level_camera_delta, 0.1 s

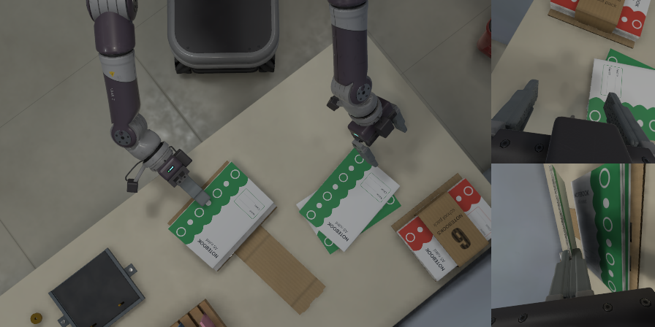R -94 1283 63, 68 35 -64, -25 94 24, 2. L 323 1288 187, 49 77 -41, -65 1 -76, 94. Base. Camera 1362, 0 99 11, 100 0 0

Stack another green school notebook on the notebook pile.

R501502499500500500498 L496501494500502500500 B500500500
